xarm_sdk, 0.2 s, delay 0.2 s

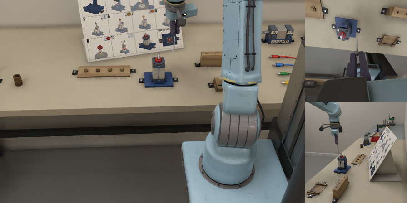R 185 -451 223, -1 -1 -100, -94 -35 1, 7. Camera 323 706 901, -4 -75 -66, -100 5 1
arm.set_servo_cartesian([184.7, -451.2, 223.1, 179.5, -0.4, -69.7])
arm.set_gripper_position(82)

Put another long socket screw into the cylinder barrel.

arm.set_servo_cartesian([223.7, -431.9, 203.8, 180.0, -0.2, -74.9])
arm.set_gripper_position(0)
